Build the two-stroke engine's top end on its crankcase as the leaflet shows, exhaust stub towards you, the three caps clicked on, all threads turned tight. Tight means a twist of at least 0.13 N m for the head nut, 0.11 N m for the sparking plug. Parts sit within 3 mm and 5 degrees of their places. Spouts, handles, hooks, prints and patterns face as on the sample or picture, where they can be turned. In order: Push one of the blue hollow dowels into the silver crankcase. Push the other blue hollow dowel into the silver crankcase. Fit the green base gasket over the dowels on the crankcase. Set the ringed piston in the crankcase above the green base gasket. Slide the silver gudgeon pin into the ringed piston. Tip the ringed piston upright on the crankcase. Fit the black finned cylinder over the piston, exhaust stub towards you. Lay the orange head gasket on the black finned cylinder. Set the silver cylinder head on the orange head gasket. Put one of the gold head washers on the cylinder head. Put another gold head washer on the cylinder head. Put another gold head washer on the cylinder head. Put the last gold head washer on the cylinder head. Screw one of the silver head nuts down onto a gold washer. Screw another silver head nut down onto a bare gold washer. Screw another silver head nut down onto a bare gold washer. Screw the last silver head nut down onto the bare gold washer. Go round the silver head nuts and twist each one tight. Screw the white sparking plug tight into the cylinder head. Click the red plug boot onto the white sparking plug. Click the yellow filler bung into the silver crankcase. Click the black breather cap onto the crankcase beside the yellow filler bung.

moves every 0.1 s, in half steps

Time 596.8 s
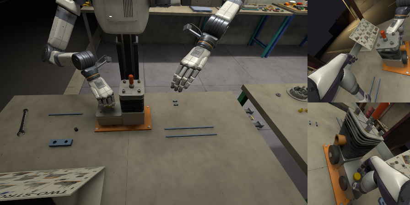C546 R452629371501600499570498429022t515520625i515571625m507543574r490540566l479539559e369605432 L534588364489598487564517575096t515519619i521388621m504388622r488387618l472389598e597533457

R478474522t500501500
R473494527
R482504519
R493512507
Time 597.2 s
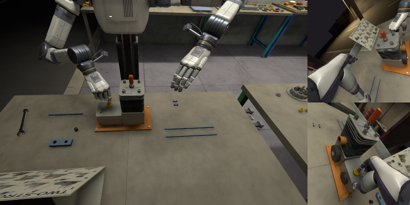C546 R448626375502600498570497429022t515521625i515572625m507543574r490540566l479539559e364604435 L534588364489598487564517575096t515519619i521388621m504388622r488387618l472389598e597533457

R498520502
R500524500
R500532502
R498542502
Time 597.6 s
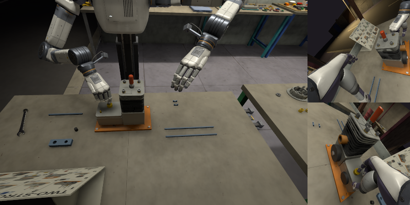C546 R448628375503600496570495429021t515521625i515570624m507543574r490540566l479539559e363604437 L534587365489598486564518575096t515519619i521388621m504388622r488387618l472389598e597533457

R496550501
R495552503i500504502
R495552505
Ri499506503
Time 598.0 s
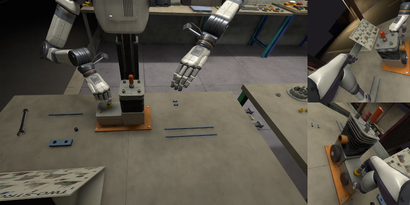C546 R449628374506600494570492429019t515521625i515568623m507543574r490540566l479539559e363604438 L534587365489598486564518575096t515519619i521388621m504388622r488387618l472389598e597533457

Ri500507504
Ri500508504
R501504494502500500500i500510504 L499504492
hold
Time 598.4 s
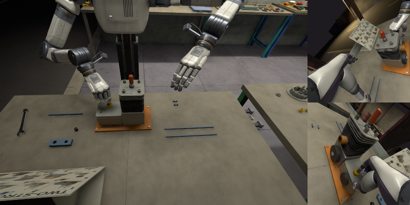C546 R449628374507599493570490429022t515521625i515574627m507543574r490540566l479539559e362604438 L534588365489598486564518575096t515519619i521388621m504388622r488387618l472389598e597533457

Ri500509501
R502504498502500502500i500499499
R500504502i500499499 L501498504
Ri500498499
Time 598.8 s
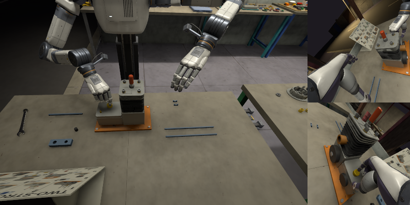C546 R449628374506600493570491429023t515521625i515575627m507543574r490540566l479539559e363605438 L534588364489598487564518575096t515519619i521388621m504388622r488387618l472389598e597533457

R498500502504500503500i500497499
R495488507507500507500i500496499
R492478511510500510500i500496499
R496482509i500495499
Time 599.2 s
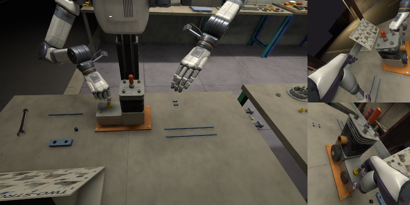C546 R448626375502600498570497429021t515521625i515572625m507543574r490540566l479539559e363604436 L534588364489598487564517575096t515519619i521388621m504388622r488387618l472389598e597533457

Ri500499500
hold
hold
R471490478502506502500t500502500i500498500
R444484461502512502500t501511498i501490498m500500499r500500499l500500499
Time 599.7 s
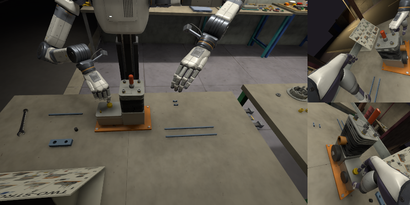C546 R448625375501600499570498429021t515521625i515572625m507543574r490540566l479539559e363603435 L534588364489598487564517575096t515519619i521388621m504388622r488387618l472389598e597533457

R426502450500514500500t500504500i500496500m499500500r500500501l501500500
R422530447500516500500t501513497i502488497m500500499r500500499l500500499
R420544447502516500500t500498500i500502500m500500501r500500501l500500501
R422544447502516502500i499504501
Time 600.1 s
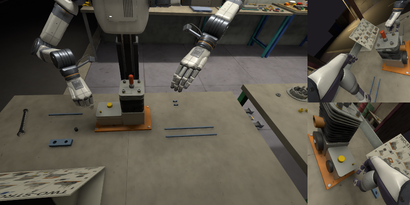C546 R432628364500600499562499421005t516532623i516562624m506543574r490540565l479539559e356599437 L534588364489598487564517575096t515519619i521388621m504388622r488387618l472389598e597533457

R421546445500518502500
R426548448500516502500
R437556458500514502500
R454560471500510502500
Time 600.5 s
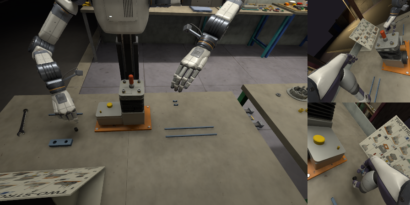C546 R416637353499600500552501415014t515526624i515568625m506543575r490540566l478539560e353598439 L534588364489598487564517575096t515519619i521388621m504388622r488387618l472389598e597533457

R478542486
R493516495500502500500
hold
hold
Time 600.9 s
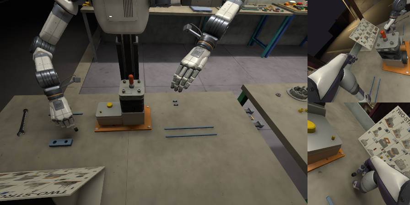C546 R411645350499600501549501413014t515526624i515568625m506543575r490540566l478539560e354599439 L534588364489598487564517575096t515519619i521388621m504388622r488387618l472389598e597533457

R508508491
R513518482
R512524482498498500500
R506524489
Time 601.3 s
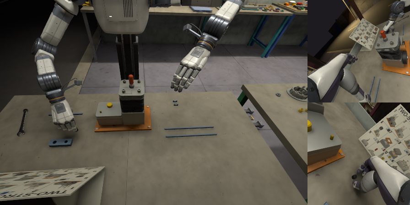C546 R413648348499600500550501413014t515526624i515568625m506543575r490540566l478539560e357600438 L534588364489598487564517575096t515519619i521388621m504388622r488387618l472389598e597533457

R500522498 L500500500
R500520502
hold
R502504498
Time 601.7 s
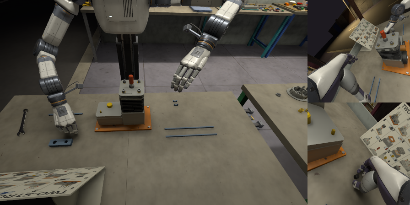C546 R413651348499600500550500413014t515526624i515568625m506543575r490540566l478539560e358601438 L534588364489598487564517575096t515519619i521388621m504388622r488387618l472389598e597533457

hold
R500500500
hold
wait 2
R498500500
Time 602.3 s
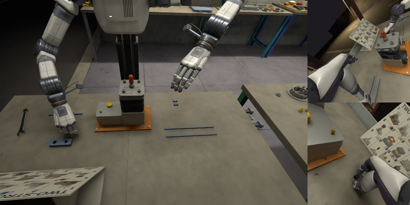C546 R413652347499600500550500413014t515526624i515568625m506543575r490540566l478539560e358601438 L534588364489598487564517575096t515519619i521388621m504388622r488387618l472389598e597533457

hold
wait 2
Rt500504500i500495500
hold
Ri500495500
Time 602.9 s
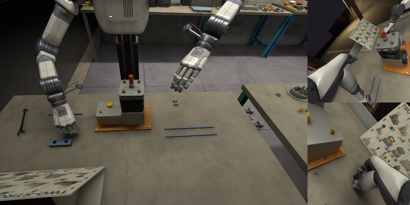C546 R413652347499600500550500413010t516529624i515564626m506543575r490540566l478539560e358601438 L534588364489598487564517575096t515519619i521388621m504388622r488387618l472389598e597533457

Rt499503500i500495500
Ri501495500
Rt500503501i501494500
Rt500503501i501494500
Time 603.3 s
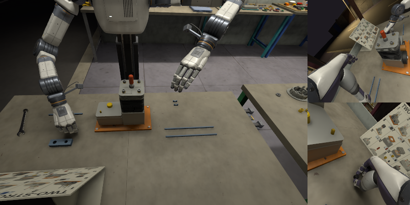C546 R413652347499600500550500413005t515531624i516559626m506543575r490540566l478539560e358601438 L534588364489598487564517575096t515519619i521388621m504388622r488387618l472389598e597533457

Rt500501500i500498499
Rt501505498i501494498m500500498r500500499l500500499
Rt501510496i501491496m500500497r500500497l501500497
Rt501511496i502490496m500500497
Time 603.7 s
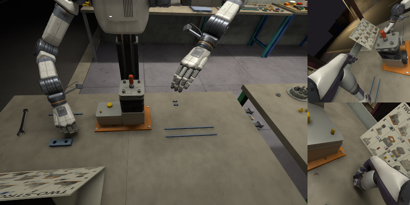C546 R413652347499600500550500413003t515532624i516557625m506543573r490540565l479539559e358601438 L534588364489598487564517575096t515519619i521388621m504388622r488387618l472389598e597533457

Rt501512497i502489496m500500497r500500497l501501497
Rt501511497m500500497r500500497l501501497
Rm500500497r500500497
Rm500500497r500500497l500500498
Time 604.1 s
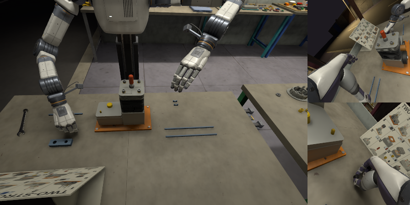C546 R413652347499600500550500413002t515533624i516557625m506543569r491540561l479540555e358601438 L534588364489598487564517575096t515519619i521388621m504388622r488387618l472389598e597533457

R502490500
R504470501m500500497r500501497l500500498
R515448507500496500500
R538432515500492500500m500500497l500501498
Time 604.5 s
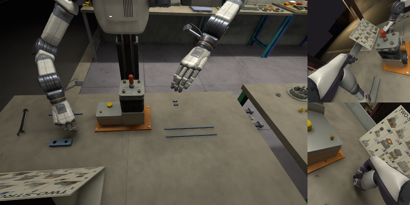C546 R415646348499600499551500414002t515533624i516557625m507544566r491541558l479540553e357600437 L534588364489598487564517575096t515519619i521388621m504388622r488387618l472389598e597533457

R555426522500488500500r499501498
R561424523502486498500
R563424524502484498500m500501498r499501499l500501499
R563424524500484500500
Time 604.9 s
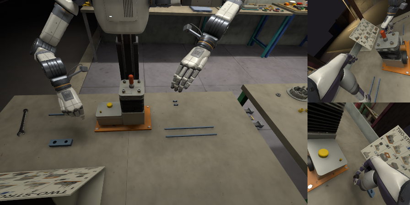C546 R425632352500600500558500418002t515533624i516557625m507544564r490542556l478541551e358598432 L534588364489598487564517575096t515519619i521388621m504388622r488387618l472389598e597533457

R564436526500484500500
R568456529502482500500
R564490526502484500500
R547528519500488500500
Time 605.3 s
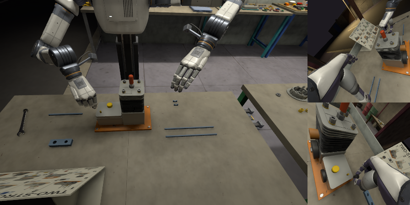C546 R441620358499600500568500427003t515533624i516557625m507545562r490542556l478542551e364598426 L534588364489598487564517575096t515519619i521388621m504388622r488387618l472389598e597533457

R528542511
R511526504500498498500
hold
hold
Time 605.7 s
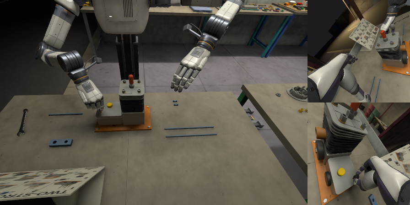C546 R444626360500600500570500429003t515533624i516557625m507545562r490542556l478542551e366600427 L534588364489598487564517575096t515519619i521388621m504388622r488387618l472389598e597533457

hold
R498504500496500497500
R496508497495500495500
R496512497
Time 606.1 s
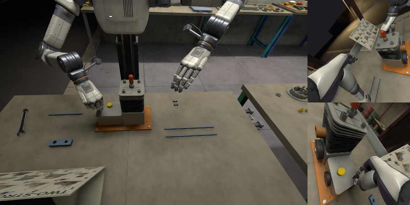C546 R444627360502600498570497429003t515533624i516557625m507545562r490542556l478542551e365600429 L534588364489598487564517575096t515519619i521388621m504388622r488387618l472389598e597533457

R498512498
R500512500
R502514500
R502518500500500500500
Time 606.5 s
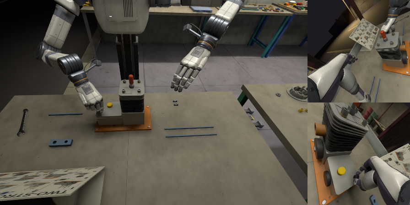C546 R444629359502600498570497429003t515533624i516557625m507545562r490542556l478542551e365601430 L534588364489598487564517575096t515519619i521388621m504388622r488387618l472389598e597533457

R500518500
hold
hold
hold
hold
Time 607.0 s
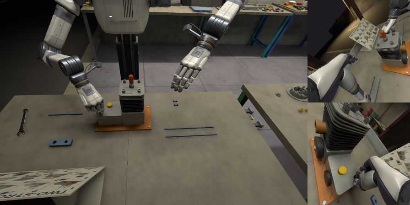C546 R444631359502600497570496429002t515533624i516557625m507545562r490542556l478542551e365602430 L534588364489598487564517575096t515519619i521388621m504388622r488387618l472389598e597533457

Rt501505499i501494499
Rt500501500i500501500
Rt500498500i500502500
Rt500496500i500504500
R500502500t500494500i499507500m500500502r500499502l500499501
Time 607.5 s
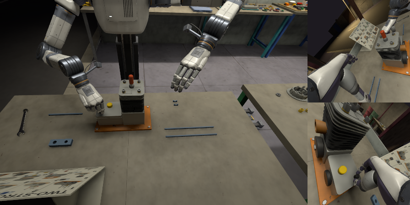C546 R444631359502600498570497429006t515531624i516560626m507545562r490542556l478542551e365602430 L534588364489598487564517575096t515519619i521388621m504388622r488387618l472389598e597533457

Rt500496500i499507499m500499507r501497503l501497503
Rm500499505r500499506l501498505
Ri499501500m500498505r500500504
Rm500498504r500500503l500500502
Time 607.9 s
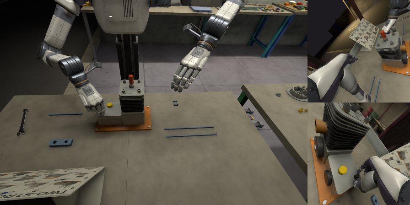C546 R444631359502600498570497429012t515527624i515567625m507542569r490540562l479539556e365602430 L534588364489598487564517575096t515519619i521388621m504388622r488387618l472389598e597533457

Rr500500502l500500502
Rm500500502r500500502
Rr500500502l500500502
Rm500501501r500500502
R498490502m499501501r500500502l501500502
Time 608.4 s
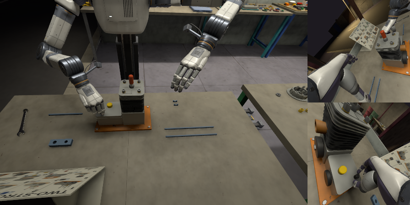C546 R444631359502600498570497429012t515527624i515566625m507542572r490540565l478539558e365602430 L534588364489598487564517575096t515519619i521388621m504388622r488387618l472389598e597533457

R495472505m499501501
R489468514m500501501
R479484525m500501502
R480500523
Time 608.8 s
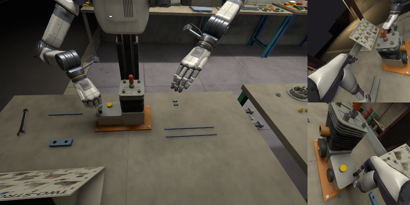C546 R442626362502600497570496429012t515527624i515566625m506543573r490540566l479539559e362600431 L534588364489598487564517575096t515519619i521388621m504388622r488387618l472389598e597533457

R490508512
R497514504
R500522500
R500530500
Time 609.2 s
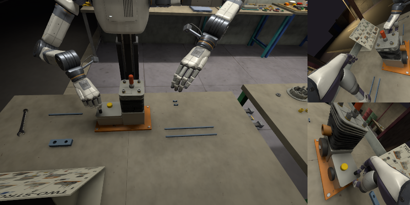C546 R441627363503600496570495429012t515527624i515565625m506543574r490540566l479539559e361600433 L534588364489598487564518575096t515519619i521388621m504388622r488387618l472389598e597533457

R498540502i500502500
R495548503i500503501
R495556503
R495558505i500505503
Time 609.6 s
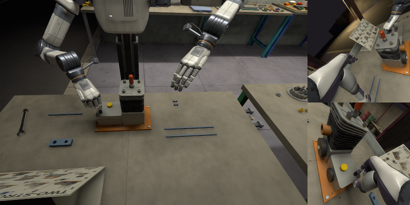C546 R441628363506600493570491429011t515527624i516562623m506543574r490540566l479539559e361601434 L534588365489598486564518575096t515519619i521388621m504388622r488387618l472389598e597533457

Ri499506503
R493558507i499508504
Ri499509504
Ri499510504
Ri499511504
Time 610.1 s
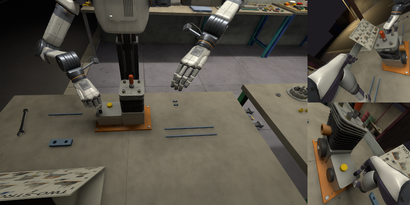C546 R441628363506600492570490429010t515527624i516562624m506543574r490540566l479539559e360601435 L534588365489598486564518575096t515519619i521388621m504388622r488387618l472389598e597533457

Ri499512504
R493550505i499513504
R493532505i499514503
R495512503i499514503
R498494502i499513502
